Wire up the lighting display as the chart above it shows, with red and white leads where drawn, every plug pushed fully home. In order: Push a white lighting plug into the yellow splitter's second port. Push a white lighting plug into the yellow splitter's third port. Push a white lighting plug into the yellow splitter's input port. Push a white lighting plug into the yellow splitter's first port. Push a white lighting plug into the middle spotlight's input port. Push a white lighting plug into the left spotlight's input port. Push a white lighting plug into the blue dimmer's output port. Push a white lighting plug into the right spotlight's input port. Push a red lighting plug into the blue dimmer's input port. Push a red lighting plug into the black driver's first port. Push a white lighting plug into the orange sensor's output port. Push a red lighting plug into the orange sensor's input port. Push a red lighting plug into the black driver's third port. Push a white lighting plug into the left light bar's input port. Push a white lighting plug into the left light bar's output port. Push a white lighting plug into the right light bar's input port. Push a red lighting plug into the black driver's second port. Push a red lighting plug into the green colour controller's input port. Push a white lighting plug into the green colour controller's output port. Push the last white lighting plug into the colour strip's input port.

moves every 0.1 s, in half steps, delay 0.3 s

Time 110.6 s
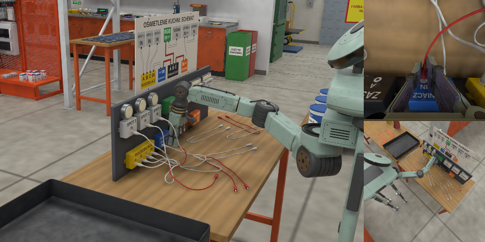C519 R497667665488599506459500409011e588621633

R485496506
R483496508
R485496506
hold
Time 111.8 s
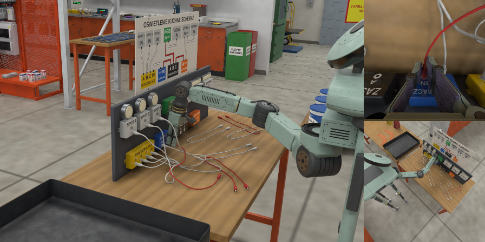C519 R495666666485599507459500409011e589622634

hold
hold
hold
R500498498500498500511
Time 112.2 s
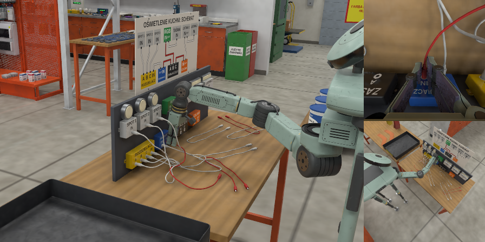C519 R495666666485599507459500409011e589622634

Re500494500
hold
hold
R506494499
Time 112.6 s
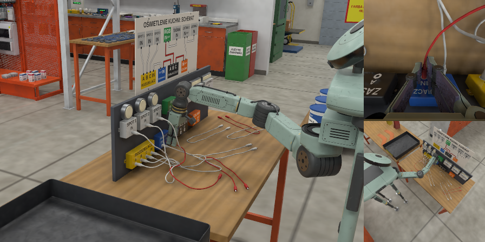C519 R495666666485599507459500409011e589622634

R520476491
R539456481500506500500
R563442471500522500500e563466511
R578438463498538500500e580458507
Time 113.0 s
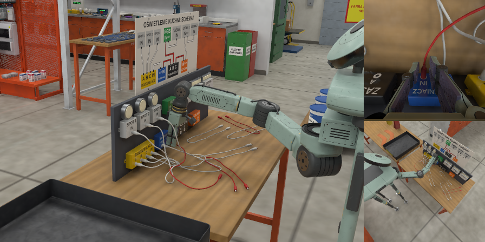C519 R495666666485599507460500408022e590621634

R594436453496552497500e584458504
R597444441496564497500e585458498
R592464422496572497500e578464495
R582490407496574497500e562474493
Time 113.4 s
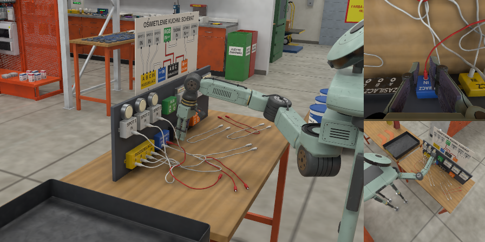C519 R508654660485598510446500416022e603614636

R563518396494570497500e546480492
R548538390494568497500e527486494
R541548387494566497500e513488496
R537550384496564499500e503488496
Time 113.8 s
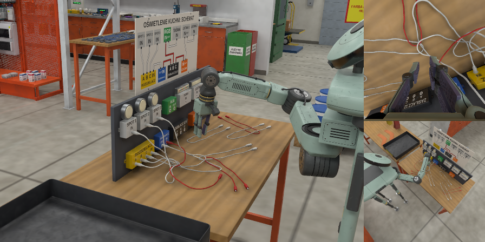C519 R527646644492599514412500452022e620607635

R536548392496560499500e497486495
R532544404494552499500
R522532428496540499500
R515522454496526499500
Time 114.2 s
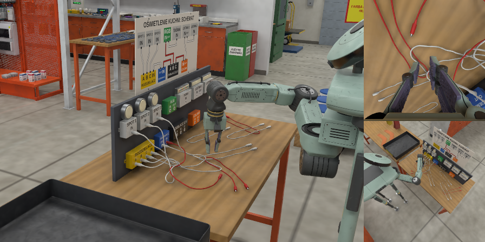C519 R537656620499599515400499499022e624604634

R507510479496512499500
R501502494498504500500
hold
hold
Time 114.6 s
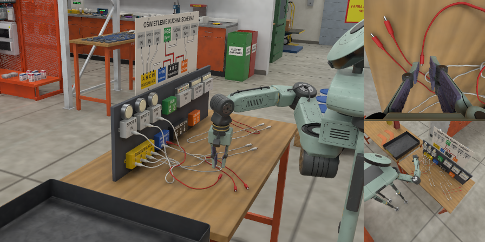C519 R542663604503599513404499529022e623602633

R500526500
R502552498500502500500
R502556498
R500544500500502500500
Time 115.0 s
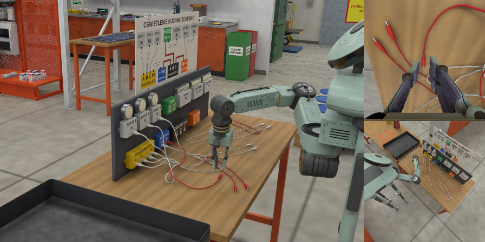C519 R542663603503599512405500531022e623602633

R500528500
R500516500500500500478
hold
hold
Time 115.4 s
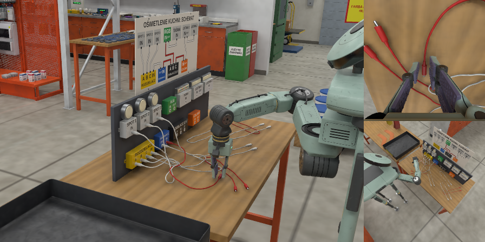C519 R543674603504599512405500532022e621607635

hold
hold
hold
R502498500
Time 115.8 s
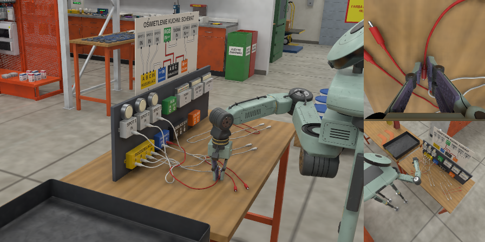C519 R542675603504599512405500532012e621608635

R502472500e505480495
R499440506500498500500e510466489
R492422529500486500500
R482420558498470500500
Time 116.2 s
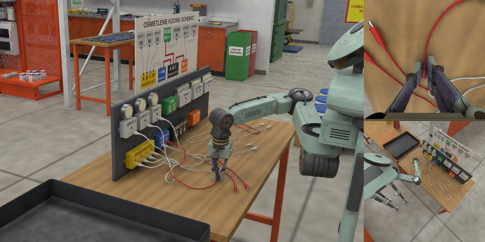C519 R543675603504599512405500532011e621608635

R473426587498454500500
R469438605500446500500
R465442616502442500500e495508503
R462446622502438500500e486502502
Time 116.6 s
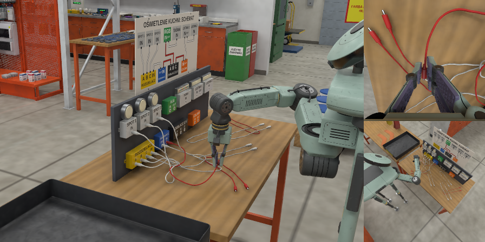C519 R541660609502599511402500521011e624603634

R464468622502436500500
R464490624504436501500
R461518628504434501500
R462542626502436502500e460538510
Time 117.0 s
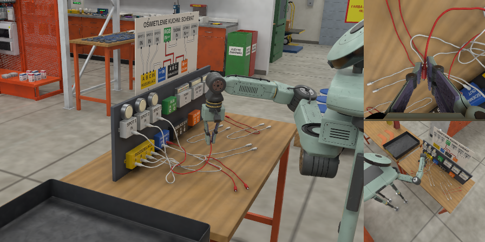C519 R533647633498599510402500478011e623605634

R464556620502440502500e456536508
R465560618504440503500e449538505
R460560607504446503500e433534500
R457556591504458501500
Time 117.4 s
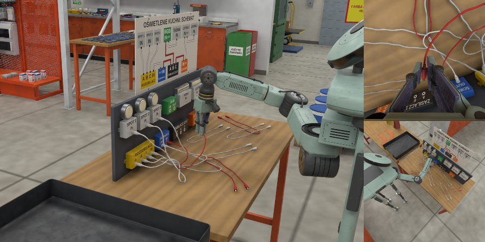C519 R525649660493599507423499436011e615612636

R456546564504474501500
R461532535506490501500
R476516515
R491506505
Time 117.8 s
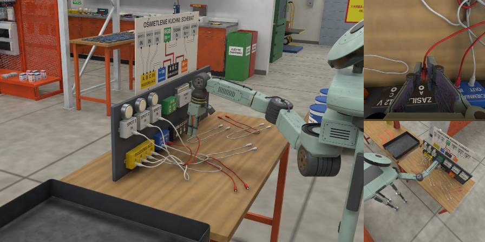C519 R517662683490599503454498411011e600619636

hold
hold
R491500505500494502500
R484498510499490504500
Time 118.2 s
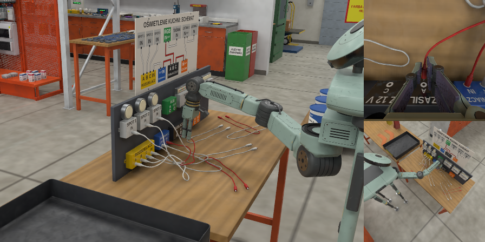C519 R512666688489599505458500409011e592621635

R485498508
R485500508502498502500
R485500508
R485500508501500504500
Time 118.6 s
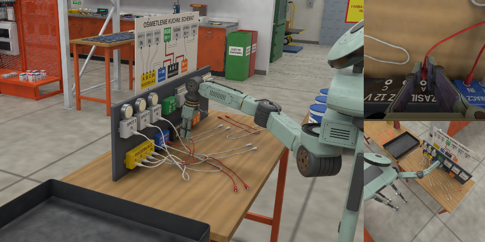C519 R510666689487599505461499408011e590621634

R483500508
R483500508504500503500
R483500506
hold
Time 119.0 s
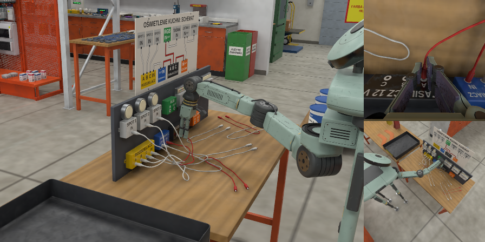C519 R508666690487599504462499407011e586621633

R496500501
R500500498
R503500496
hold
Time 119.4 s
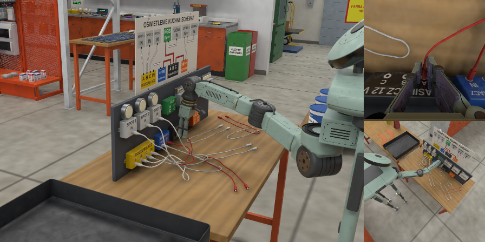C519 R507666691487599505462500408011e584621632

hold
R500498498498500500511
hold
hold
